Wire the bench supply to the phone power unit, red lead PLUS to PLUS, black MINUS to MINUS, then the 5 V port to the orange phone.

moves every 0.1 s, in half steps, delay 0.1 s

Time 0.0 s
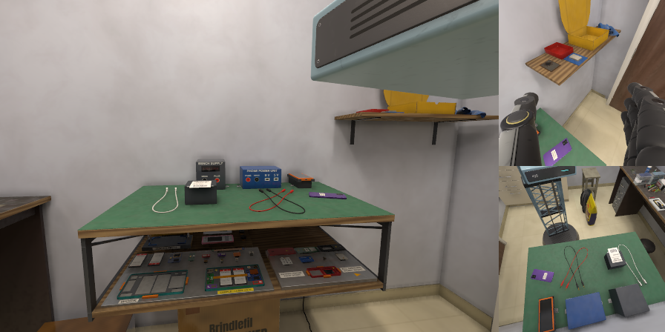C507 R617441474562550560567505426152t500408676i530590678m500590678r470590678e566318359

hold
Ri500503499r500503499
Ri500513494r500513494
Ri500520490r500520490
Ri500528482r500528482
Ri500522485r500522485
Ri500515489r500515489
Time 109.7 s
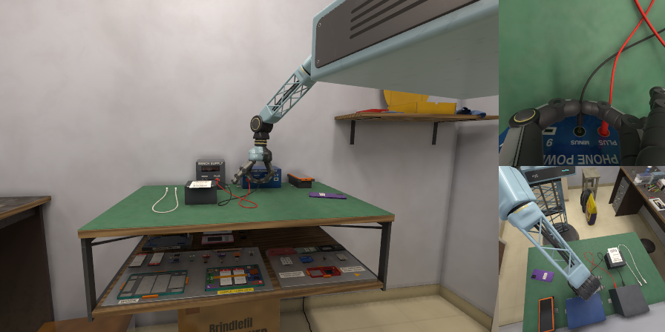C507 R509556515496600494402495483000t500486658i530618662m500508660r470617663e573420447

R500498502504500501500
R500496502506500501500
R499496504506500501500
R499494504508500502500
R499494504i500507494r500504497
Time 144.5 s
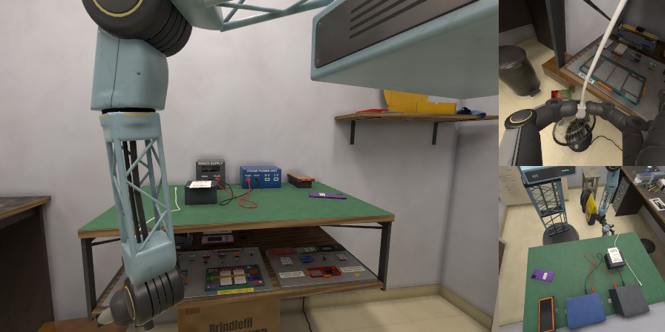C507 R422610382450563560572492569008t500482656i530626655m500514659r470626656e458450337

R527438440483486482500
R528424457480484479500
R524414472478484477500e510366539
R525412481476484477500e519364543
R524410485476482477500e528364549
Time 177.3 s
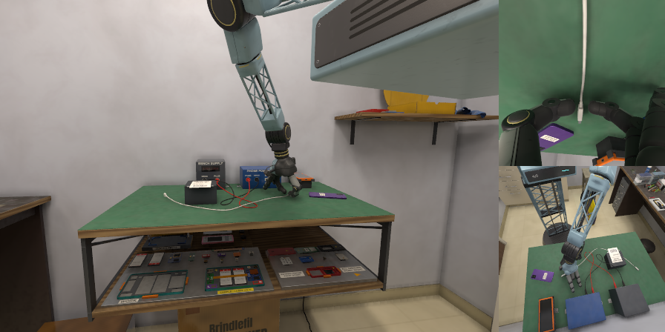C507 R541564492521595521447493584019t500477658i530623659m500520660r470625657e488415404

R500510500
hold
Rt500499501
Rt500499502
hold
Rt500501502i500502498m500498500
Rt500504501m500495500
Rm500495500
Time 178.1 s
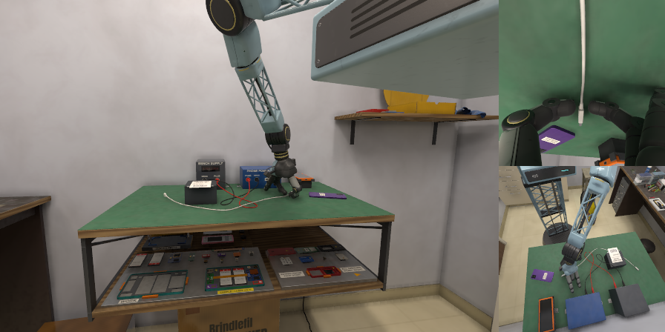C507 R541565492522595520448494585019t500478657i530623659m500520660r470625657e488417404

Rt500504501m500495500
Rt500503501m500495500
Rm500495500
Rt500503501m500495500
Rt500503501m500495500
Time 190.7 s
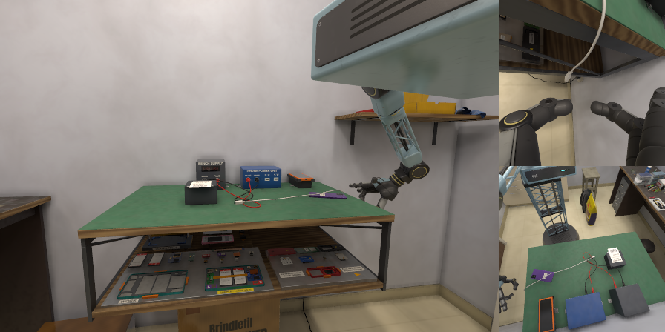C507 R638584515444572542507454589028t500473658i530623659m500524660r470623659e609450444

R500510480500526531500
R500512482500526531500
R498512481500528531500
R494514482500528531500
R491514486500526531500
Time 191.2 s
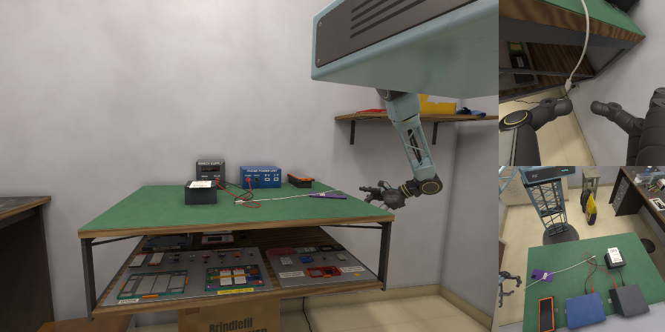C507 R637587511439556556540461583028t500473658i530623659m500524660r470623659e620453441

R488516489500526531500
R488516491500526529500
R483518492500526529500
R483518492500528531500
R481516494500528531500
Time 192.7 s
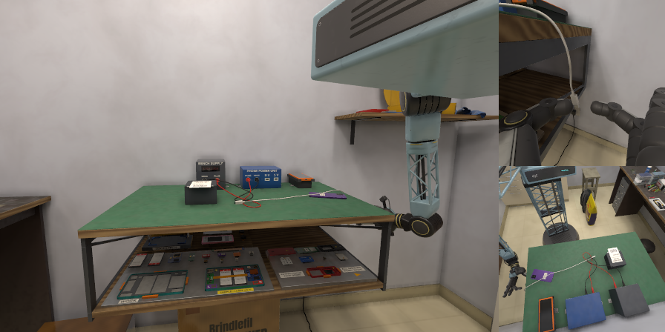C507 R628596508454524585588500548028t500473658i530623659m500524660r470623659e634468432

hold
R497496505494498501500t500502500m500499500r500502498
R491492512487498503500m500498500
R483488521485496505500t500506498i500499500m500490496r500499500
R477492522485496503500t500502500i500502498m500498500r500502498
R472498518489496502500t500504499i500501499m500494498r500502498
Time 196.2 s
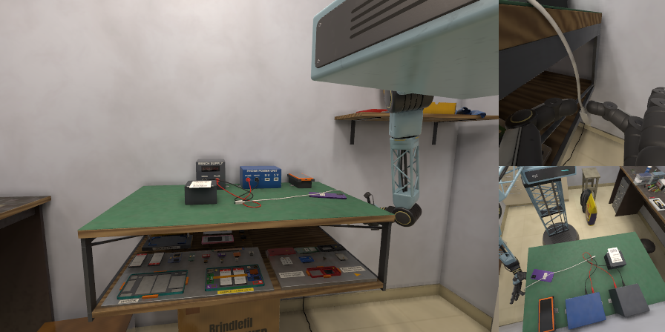C507 R617598517450534580586509550013t500481658i530621660m500517660r470620661e624465437

Rt500504500m500495500
Rt500504500m500494500
Rt500504500m500495500
Rt500505499m500494499
Rt500505499m500500499
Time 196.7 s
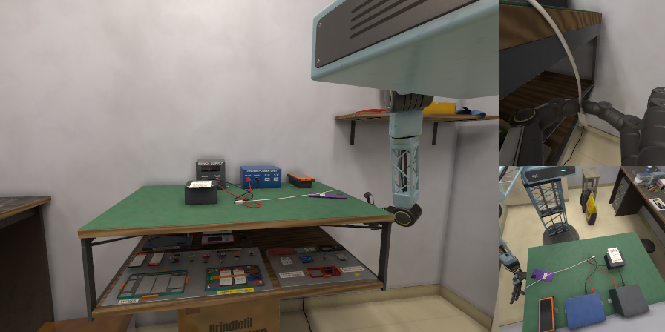C507 R617598517450534580586509550001t500485659i530621660m500510661r470620661e624465437

Rt500501499m500498499
Rt500502498i500503498m500495497r500504497
Rt500504497i500499501m500491496r500501500
Rt500506496i500494504m500489494r500496503
Ri500492506r500491507
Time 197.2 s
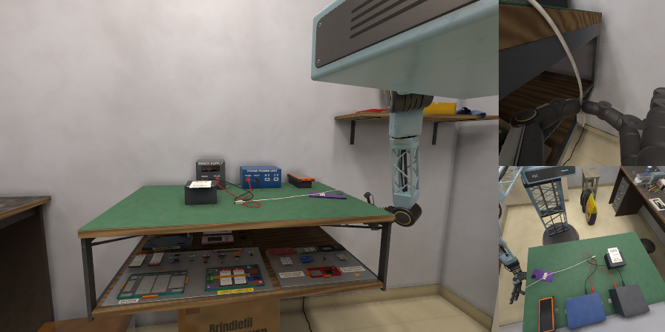C507 R617598517450534580586509550000t500486658i530622659m500509661r470622660e624465437

Ri500492506r500491507
Ri500492505r500495504
Ri500492505m500490495r500498501
Ri500492505m500490494r500499501
Ri500492505r500499501
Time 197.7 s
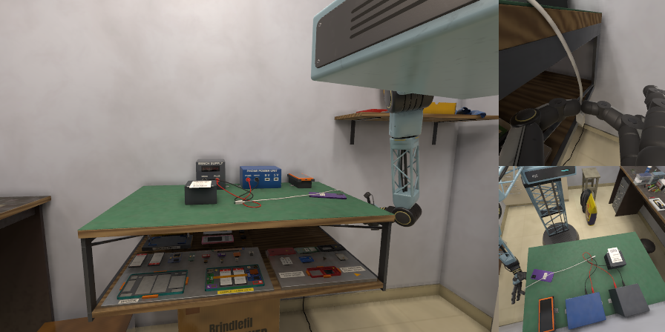C507 R617598517450534580586509550000t500487658i530609669m500508660r470609670e624465437

Ri500492505r500496502
Ri500492504r500498501
Ri500494503
Ri500495502r500505497
Ri500496502
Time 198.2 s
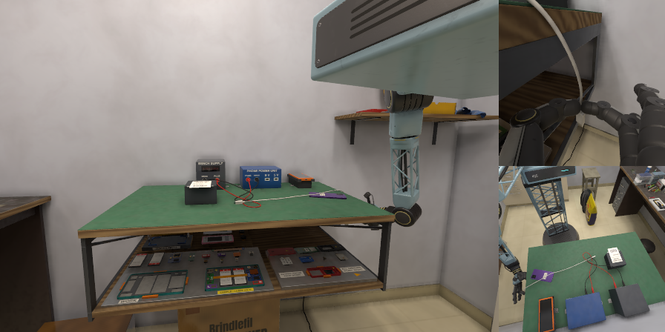C507 R617598517450534580586509550000t500487658i530598675m500508660r470602674e624465437

hold
hold
R510498500
R522494501
R535490499
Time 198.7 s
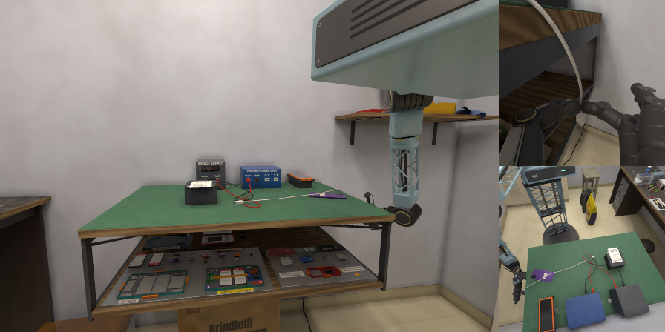C507 R618598517450534580586509550000t500487658i530595676m500508660r470608670e624465437

R543486501
R547478500
R547470500
R541470499
R531476498
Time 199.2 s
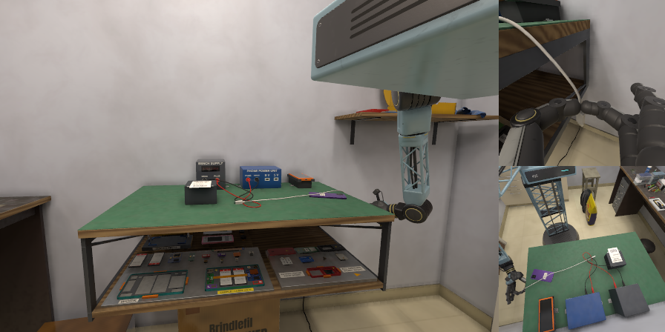C507 R630593517450534580586509550000t500487658i530595677m500508660r470608670e631461436

R518486500
R510490500
hold
hold
hold
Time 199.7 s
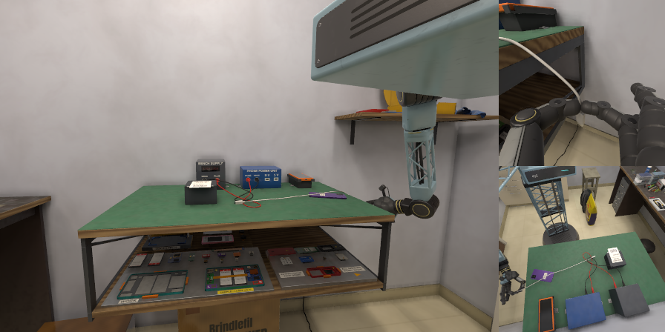C507 R633590517450534580586509550000t500487658i530595677m500508660r470608670e632459435

Rr500502498
Ri500498500
Ri500493503
Ri500493503r500494504
Ri500493503r500494504
Ri500493503r500494504
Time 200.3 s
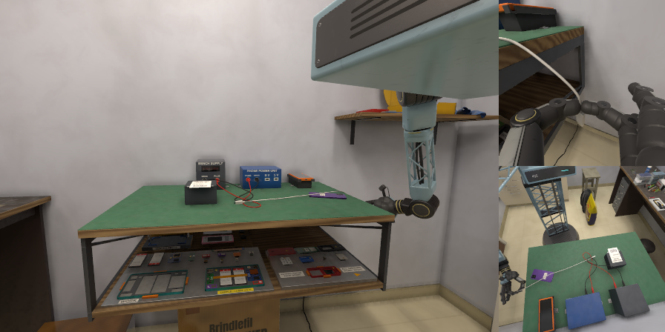C507 R633590517450534580586509550000t500487658i530589679m500508660r470602674e632459435

Ri500493502r500493504
Ri500493502r500493503
Ri500493502r500493503
Ri500493502r500493503
hold
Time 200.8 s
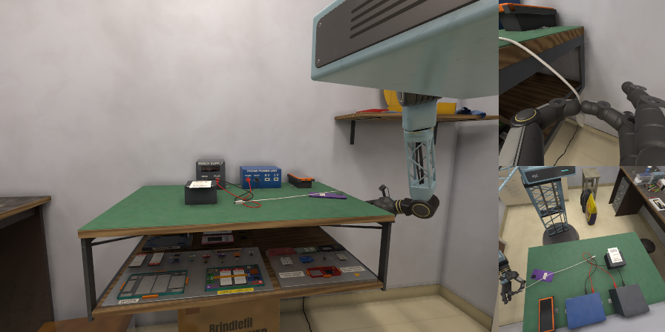C507 R633590517450534580586509550000t500487658i530580682m500508660r470592679e632459435

hold
R504490493497496493500
R506480483495490487500
R507466475492484478500
R509462467488480471500
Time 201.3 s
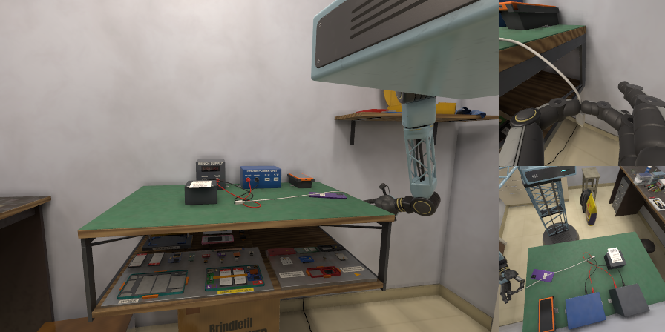C507 R634588515449538577585506553000t500487658i530575683m500508660r470587681e631455436

R511456466486478468500
R509456465486476468500
R509458465488476469500
R509458465486478468500
R508458463486478468500
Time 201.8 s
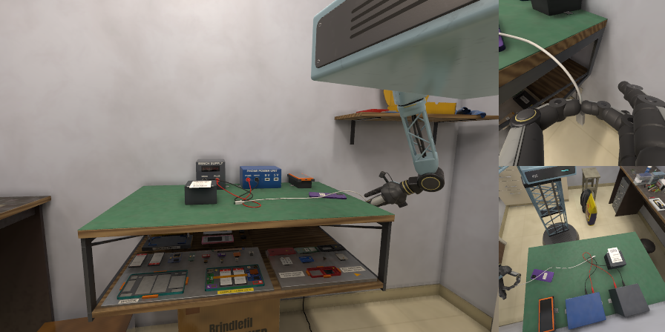C507 R637577505449561561571489569000t500487658i530575683m500508660r470587681e618431443

R506458464486476468500e430436514
R502460462486476468500
R498460461487476466500
R493458458486478468500
R487458456486478468500
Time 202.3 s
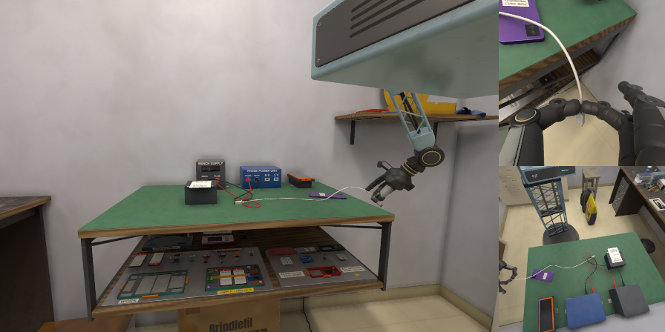C507 R638567495459580544551480583000t500487658i530575683m500508660r470587681e600415445

R481462453486478468500
R478462452486476468500
R477462452487476466500
R478462452487478466500
R476464452486478468500
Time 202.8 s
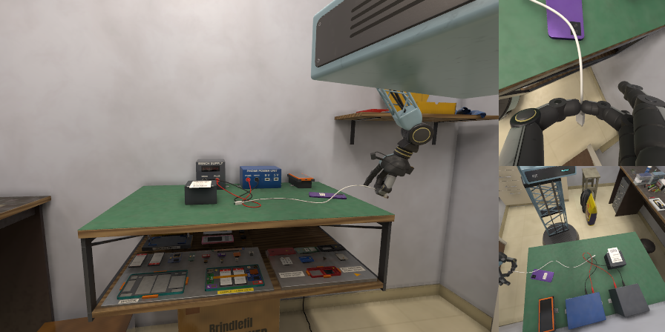C507 R634557482476593528528478594000t500487658i530575683m500508660r470587681e576402443

R475464454486478468500e392468479
R471466455486474468500e393474475
R463470461488472471500e396478472
R458476468491470476500e404484471
R454482476492466478500e412488471
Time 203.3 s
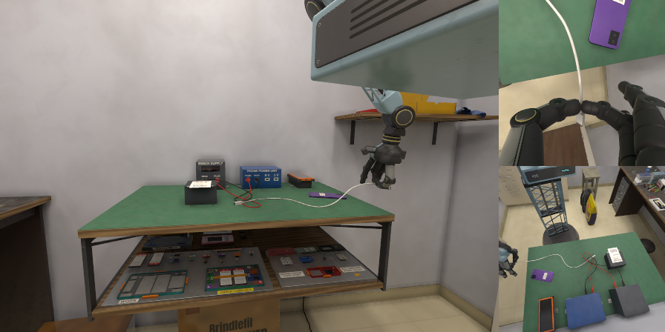C507 R628549472495598517505483599000t500487658i530575683m500508660r470587681e556395438

R450488483494464480500
R445492488496464483500
R445494490495464485500
R444494492495462487500
R444496492497462487500
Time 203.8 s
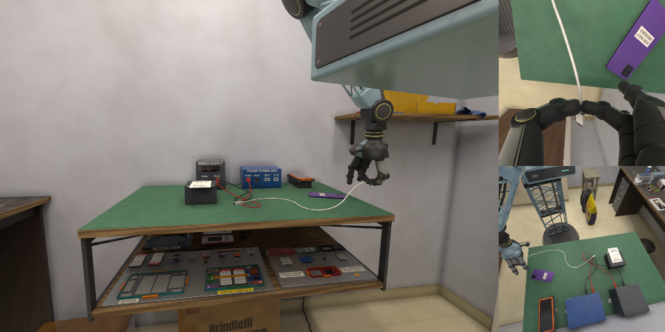C507 R614545467508599513468491594000t500487658i530575683m500508660r470587681e533392429

R446496493497464487500
R444496492497464487500
R444494494497462487500e436504464
R444496494497462487500e435504461
R444496496497464487500
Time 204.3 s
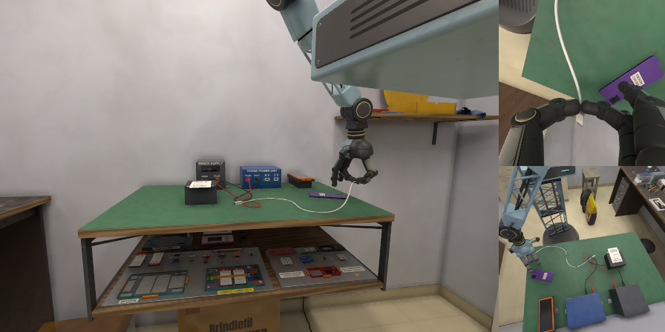C507 R600544465515598513437499578000t500487658i530575683m500508660r470587681e517391420

R439498499497464487500
R435498507497464487500
R429498516495462485500
R425500525495462485500
R421502534497464487500
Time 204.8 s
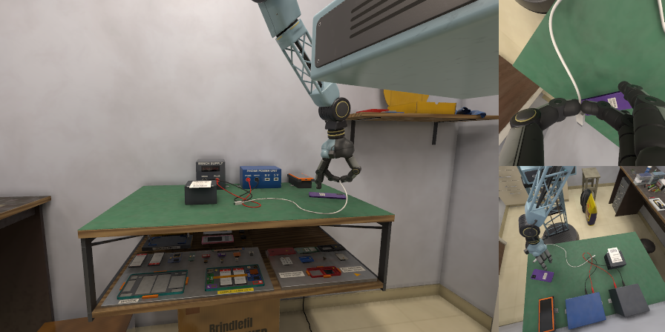C507 R583543467522596516416510553000t500487658i530575683m500508660r470587681e502392409

R418502540497464487500
R417502544497464487500
R415504541497462487500
R417504542497462487500
R419502546497464485500
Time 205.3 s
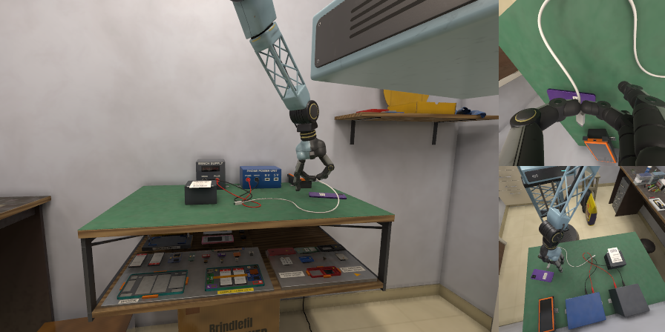C507 R562544478527594521405523521000t500487658i530575683m500508660r470587681e488400398

R419506554497466485500
R423508565497468485500
R435512574497472485500
R449512577499478485500
R462512563500484490500
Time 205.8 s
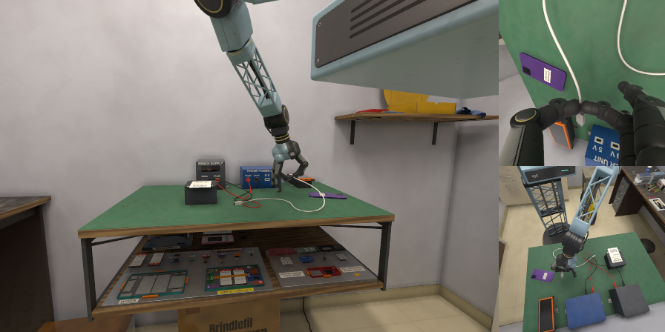C507 R543546495533591525407536493000t500487658i530575683m500508660r470587681e478418392

R474508544501490494500
R486504528501494496500
R490502516
R496502509502498498500
R502500502
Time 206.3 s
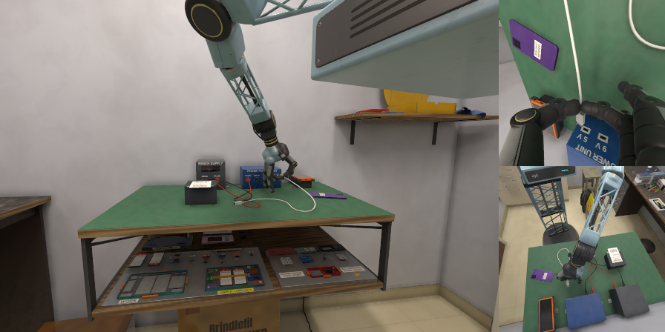C507 R538547504536589527410541487000t500487658i530575683m500508660r470587681e477426392

hold
hold
Ri500503499r500503499
Ri500495501
Ri500493502r500493503
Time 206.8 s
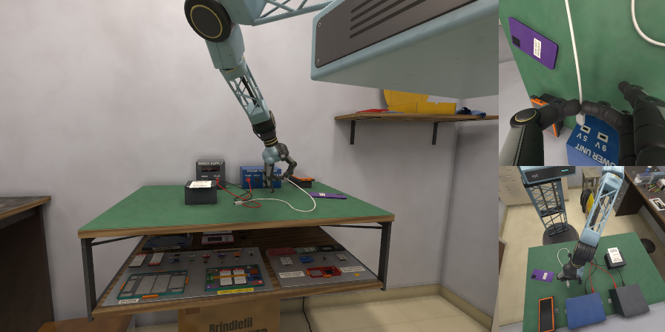C507 R538547504536589528410541487000t500487658i530575683m500508660r470590680e477426392

Rr500493503
Ri500493501r500493503
Ri500493501r500493503
Ri500493501r500494502
Ri500493501r500495502
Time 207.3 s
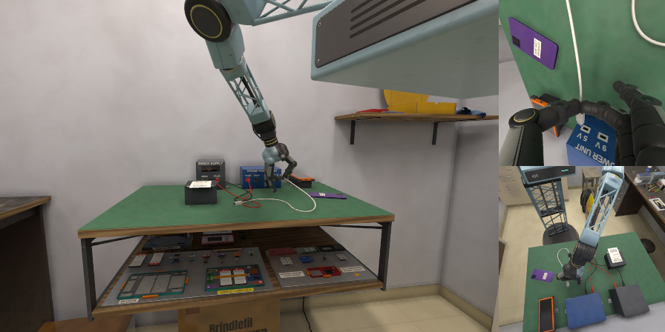C507 R538547504536589528410541487000t500488658i530565685m500507660r470580684e477426392

Ri500493501r500495502
hold
hold
Rt500471512i500565472m500496498r500546474
Ri500561475m500495498
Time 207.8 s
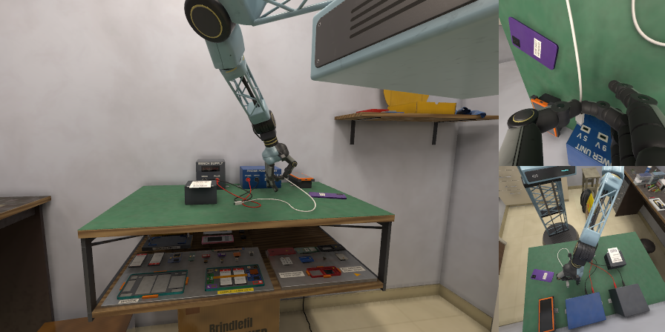C507 R538547504536589528410541487000t500488657i530559686m500507660r470573687e477426392

Ri500547479m500496498r500540477
Rt500489503i500510493m500497499r500516489
Rt500492500i500511492m500502502r500512490
Rt500497494m500501502
Rt500501490
